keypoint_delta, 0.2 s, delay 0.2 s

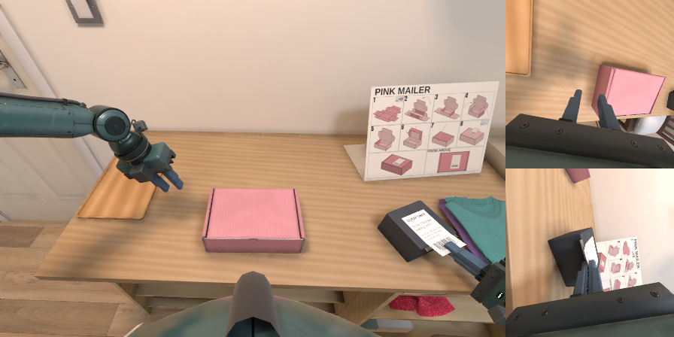R 454 515 258, -37 21 90, -8 -98 20, 0. L -202 447 392, 32 94 10, 95 -32 -6, 30. Base. Head 0 45. Camera 598, 0 70 71, 100 0 0

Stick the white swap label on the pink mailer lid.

R491431518511551481507545492 L500500500 B500500500
